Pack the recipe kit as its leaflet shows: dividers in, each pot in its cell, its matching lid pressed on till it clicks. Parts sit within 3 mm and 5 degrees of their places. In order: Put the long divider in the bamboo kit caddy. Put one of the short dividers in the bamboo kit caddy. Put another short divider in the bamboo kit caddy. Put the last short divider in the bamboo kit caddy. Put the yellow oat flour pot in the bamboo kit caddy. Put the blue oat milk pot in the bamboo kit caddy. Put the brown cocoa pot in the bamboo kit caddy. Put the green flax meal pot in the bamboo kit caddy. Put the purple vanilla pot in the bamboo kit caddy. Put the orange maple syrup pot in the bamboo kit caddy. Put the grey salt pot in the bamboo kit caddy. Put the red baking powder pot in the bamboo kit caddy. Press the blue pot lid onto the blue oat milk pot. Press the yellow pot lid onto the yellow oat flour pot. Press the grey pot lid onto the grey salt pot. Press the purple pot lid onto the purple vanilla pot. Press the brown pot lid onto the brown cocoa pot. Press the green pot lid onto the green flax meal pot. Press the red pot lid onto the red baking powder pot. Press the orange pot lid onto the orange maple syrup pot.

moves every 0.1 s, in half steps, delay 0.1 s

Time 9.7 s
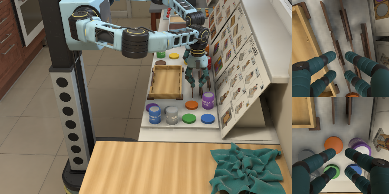C532 R544690584500600499600500491013t519485631i519515631m481515631r481485631e483622540 L546695635500600500595500468013t519515631i519485631m481485631r481515631e508628700

R506512511 L490530487498472501500
R507510509 L490528487498472501500
R506510508 L490528490500474500500
R503506508 L491520492500482500500
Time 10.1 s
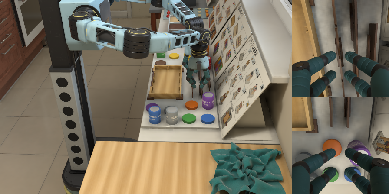C532 R545692585500600499600500491013t519485631i519515631m481515631r481485631e484622541 L545700633499600500598501482013t519515631i519485631m481485631r481515631e508630699

hold
L497502500499496498500
hold
hold
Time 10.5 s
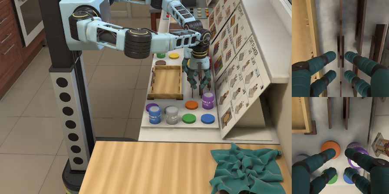C532 R546693586500600499600500491013t519485631i519515631m481515631r481485631e485623542 L544703631499600500600501490013t519515631i519485631m481485631r481515631e508631697

hold
L500520503
L498542504
L498552504
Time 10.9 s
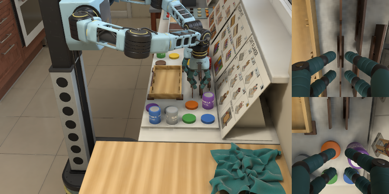C532 R546693586500600499600500491013t519485631i519515631m481515631r481485631e485623542 L544703632500600500600500491013t519515631i519485631m481485631r481515631e508632698

L498546504
L500530503
hold
hold
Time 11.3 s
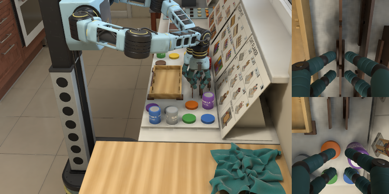C532 R546693586500600499600500491013t519485631i519515631m481515631r481485631e485623542 L544712632500600500600500491013t519515631i519485631m481485631r481515631e507636696

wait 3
L497498502
hold
L495496504
hold
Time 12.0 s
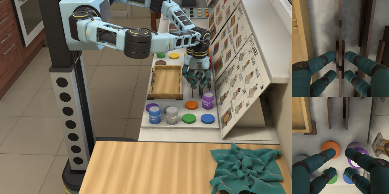C532 R546693586500600499600500491013t519485631i519515631m481515631r481485631e485623542 L544712632500600500600500491013t519515631i519485631m481485631r481515631e507636696

hold
hold
R505502496 L499502498t500495500i500505500m500505500r500495500
R511506489502500499500 L499506498
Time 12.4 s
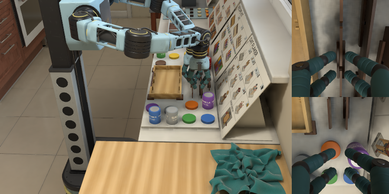C532 R546693586500600499600500491013t519485631i519515631m481515631r481485631e485623542 L544712632500600500600500491013t519515631i519485631m481485631r481515631e507635697

R516508485 L499506498t500495500i500505500m500505500r500495500
R518508484 Lt500495500i500505500m500505500r500495500
R519508495 Lt500495500i500505500m500505500r500495500
R521508511500500500500 L498498501t500501500i500501500m500503500r500495500
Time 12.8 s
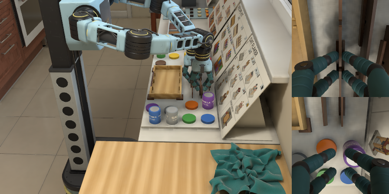C532 R549695583500600500600500491013t519485631i519515631m481515631r481485631e485624543 L544712632500600500600500491001t519508631i519491631m481491631r481509631e507636696

R522510526 L498488501t500495497i500509496m500509496r500492496
R525510532 L498476501t500489494i500518491m500517491r500484491
R521510537 L497464502t500484492i500524486m500524486r500477486
R518506542e524502544 L491456502502498499500
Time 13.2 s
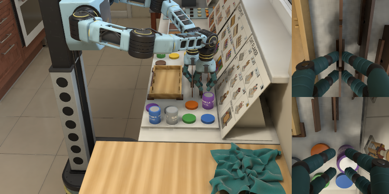C532 R554697588499600500600501491013t519485631i519515631m481515631r481485631e489626549 L544710632500600500600500491000t519507630i519493631m481493631r481507631e507635696

R516504546 L468458505i500522487
R512502549 L439466507t500486493
R512502551 L418480508500500500500
R511502553 L406490510
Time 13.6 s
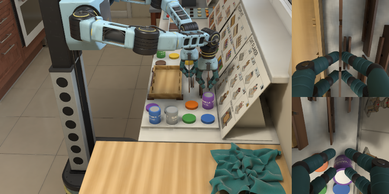C532 R556698595499600500600501491013t519485631i519515631m481515631r481485631e492626556 L537704632501600500600499491000t519507630i519493631m481493631r481507631e508631701

R511504553 L402498511
R509504551 L399500510e499492528
R509504551 L402502511
R509504551 L409502510
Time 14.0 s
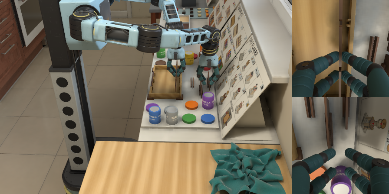C532 R558699604500600500600500491013t519485631i519515631m481515631r481485631e495627563 L521704634501600500600499491000t519507630i519493631m481493631r481507631e508630707

R509504551 L434500506
R509504551 L462500504
R511504550
R510506548
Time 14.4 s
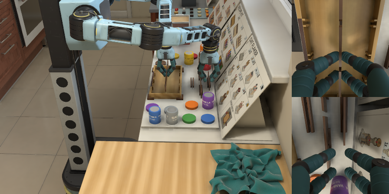C532 R560699611499600500600501491013t519485631i519515631m481515631r481485631e496629570 L513704634501600500600499491000t519507630i519493631m481493631r481507631e508630708

R510508545
R508510542
R507510538
R506510533
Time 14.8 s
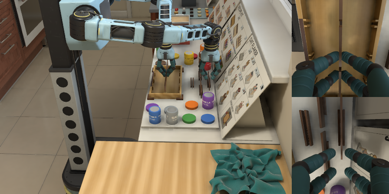C532 R562701619499600500600501491013t519485631i519515631m481515631r481485631e497631581 L513704635500600500600500491000t519507630i519493631m481493631r481507631e508630708

R504506525
hold
R498500504
hold
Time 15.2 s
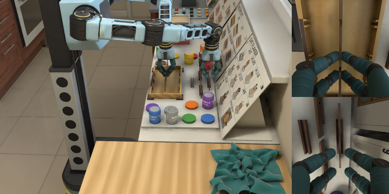C532 R563702622500600500600500491013t519485631i519515631m481515631r481485631e497632586 L513704635500600500600500491000t519507630i519493631m481493631r481507631e508630708

hold
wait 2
R496498498 L497500500
hold
hold
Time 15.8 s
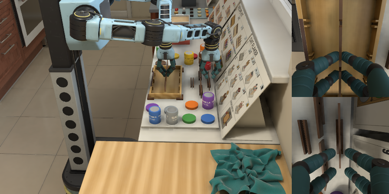C532 R563702622500600500600500491013t519485631i519515631m481515631r481485631e497632586 L513704635500600500600500491000t519507630i519493631m481493631r481507631e508630708

hold
R494522499 L500502500502500499500
R493546498 L501504502504500499500
R493556498 L501508502
R496548498 L500510500
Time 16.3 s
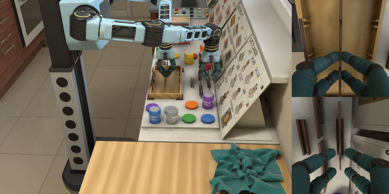C532 R563707622500600500600500491013t519485631i519515631m481515631r481485631e496635588 L513704635501600501600499491000t519507630i519493631m481493631r481507631e508630707

R496528498 L498510494
L497508490
L498510494497500500500
L498512501
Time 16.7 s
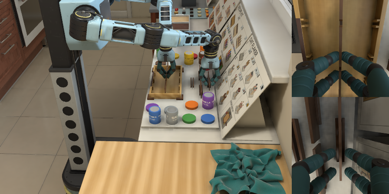C532 R563712622500600500600500491013t519485631i519515631m481515631r481485631e496637590 L513706634501600502600500491000t519507630i519493631m481493631r481507631e508631706

L498518504496500501500
L498522504496500501500
L500524503
L498522501
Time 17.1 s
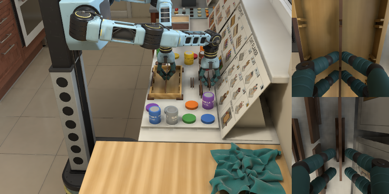C532 R563712622500600500600500491013t519485631i519515631m481515631r481485631e496637590 L513709634500600500600500491000t519507630i519493631m481493631r481507631e507633708

L498514501
hold
hold
hold
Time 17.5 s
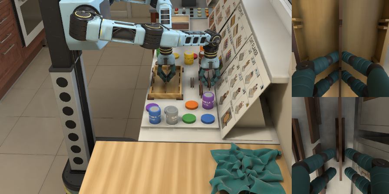C532 R563712622500600500600500491013t519485631i519515631m481515631r481485631e496637590 L513711634500600499600500491000t519507630i519493631m481493631r481507631e507634708

R497502500t500505500i500495500m500495500r500505500 L498502501t500493497i500512494m500512494r500488494
R497504500 L498498501t500500501i500500501m500500501r500501500
R497504500498500501500t500505500i500495500m500495500r500505500 Lt500502500i500498500m500498500r500502500
Rt500505500i500495500m500495500r500505500 L497498500t500504500i500496500m500496500r500504500
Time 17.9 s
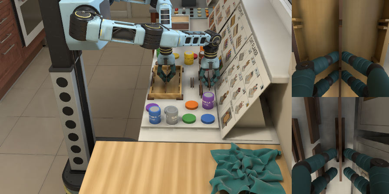C532 R563712622500600500600500491006t519489631i519511631m481511631r481489631e496637591 L513711634500600499600500491001t519508631i519491631m481491632r481509631e507634708

Rt500505500i500495500m500495500r500505500 L497488500t500506499i500494499m500494499r500506499
R494496499t500499500i500497500m500497500r500505500 L498474501t500506500m500494500r500506500
R496488498t500505497i500492496m500492496r500508496 L499448508502500499500t500503500m500496500r500504500
R496476498t500511494i500483491m500483491r500516491 L500432520i500498500
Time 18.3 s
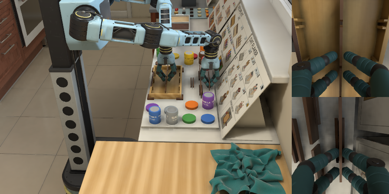C532 R563712622499600500600501491001t519491631i519509632m481509632r481492632e495637592 L513709635500600499600500491012t519514630i519486631m481486631r481514631e507632709

R497462500t500516492i500477487m500476486r500523486 L501426547
R493452501502494499500r500522487e511470469 L504434573500502500500
R476444506502470499500m500478487 L507452596t500500501
R457442510500442500500 L509468609
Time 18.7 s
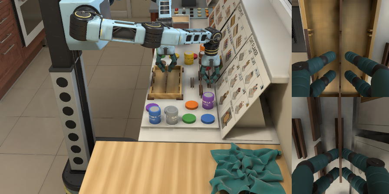C532 R563708622500600500600500492000t519493630i519507631m481507631r481493631e496635589 L513699641501600500600499491013t519515630i519485631m481485631r481515631e507627715

R434452516501420502500i500478487 L509482615
R418468518501412502500 L509488615
R408484521501408502500e496482437 L506492609
R404496524500408503500e494486454 L507492596
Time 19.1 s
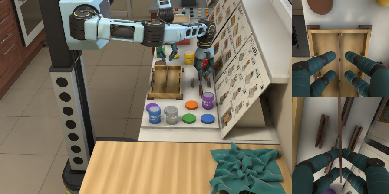C532 R553699625500600500594500535000t519493630i519507631m481507631r481493631e497628573 L516694661501600499600499490014t519515631i519485631m481485631r481515631e498624737

R404502524500406503500e496492465 L503496566
R404504524500408503500e495494471 L501496534
R404506524500408503500e493496472
R404506524500408503500e496496482
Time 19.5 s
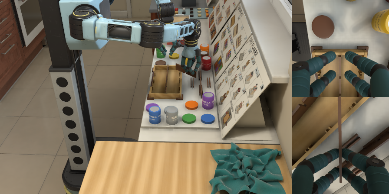C532 R540700629501600499569500573000t519493630i519507631m481507631r481493631e496626568 L516694672501600499600499490014t519515631i519485631m481485631r481515631e494623743

R407506524500408503500
R412506523501414502500
R437504516501438502500
hold
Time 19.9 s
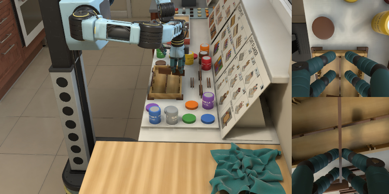C532 R525701633500600499524501597000t519493630i519507631m481507631r481493631e496626565 L517694672500600499600500490014t519515631i519485631m481485631r481515631e494623743

hold
hold
hold
hold
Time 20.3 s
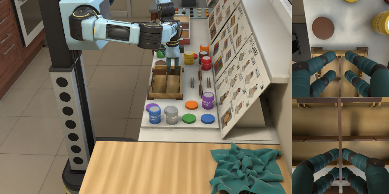C532 R521701634500600500509500600000t519493630i519507631m481507631r481493631e495626564 L517694672500600500600500490014t519515631i519485631m481485631r481515631e494623743

R496514498500500510500
R496528498502500516500
R499532498502500516500
R502524499
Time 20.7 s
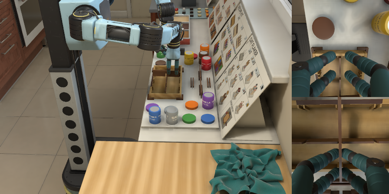C532 R520704634493600500509500600000t519493630i519507631m481507631r481493631e495629566 L517694672500600500600500490014t519515631i519485631m481485631r481515631e494623743

R506514498
R508508497499500498500
R503508498499500496500
R496510498499500493500
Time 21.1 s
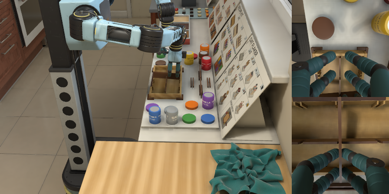C532 R521706634492600500509500600000t519493630i519507631m481507631r481493631e495630566 L517694672500600500600500490014t519515631i519485631m481485631r481515631e494623743

R493508501
hold
hold
hold
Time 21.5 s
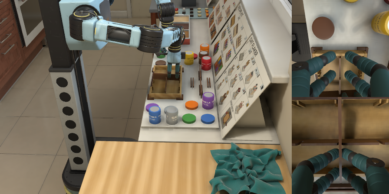C532 R521708634495600500509500600000t519493630i519507631m481507631r481493631e495630566 L517694672500600500600500490014t519515631i519485631m481485631r481515631e494623743

R496506498500500497500
R494514499499500493500
R494520499
R496520498
R497514500
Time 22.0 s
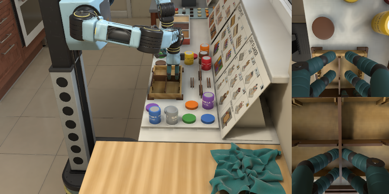C532 R521710634498600500509500600000t519493630i519507631m481507631r481493631e495631566 L517694672500600500600500490014t519515631i519485631m481485631r481515631e494623743

R497508500
hold
hold
hold
R499500498t500507497i500488494m500488494r500511494
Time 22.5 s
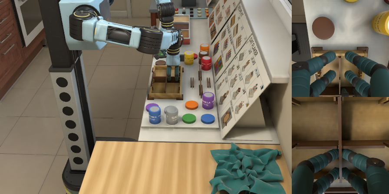C532 R521711634498600500509500600000t519493630i519507631m481507630r481493631e495632566 L516694672500600500600500490014t519515631i519485631m481485631r481515631e494623743

R499496498t500501500i500501500m500501500r500500501
Rt500498500i500502500m500502500r500498500
Rt500496500i500504500m500504500r500496500
R497486500t500494500i500505500m500505500r500494500
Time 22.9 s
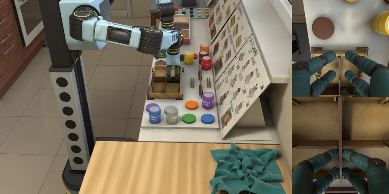C532 R521711634498600500509500600002t519491631i519510631m481510631r481491631e495632566 L517694672500600500600500490014t519515631i519485631m481485631r481515631e494623743

R497472500500502497500t500494500i500505500m500505500r500494500e502480496
R497446500500518497500t500497500r500496500e504466495
R498424497499538498500
R498404494499564498500
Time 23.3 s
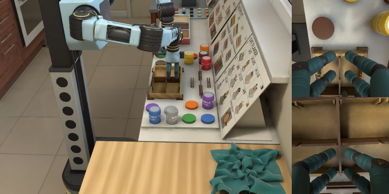C532 R520706634499600500514500599013t519485631i519514631m481515631r481485631e495629565 L517694672500600500600500490014t519515631i519485631m481485631r481515631e494623743

R499394488500584500500
R498398471500596500500
R493414449498602501500
R491446421498604501500e472470431
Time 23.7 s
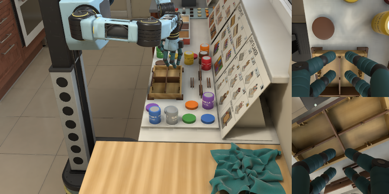C532 R521689631500600500557500582013t519485631i519515631m481515631r481485631e495622561 L517694672500600499600500490014t519515631i519485631m481485631r481515631e494623743

R488478400498604501500e462480418
R488506387498604501500
R488522387498602501500
R489540405498596501500
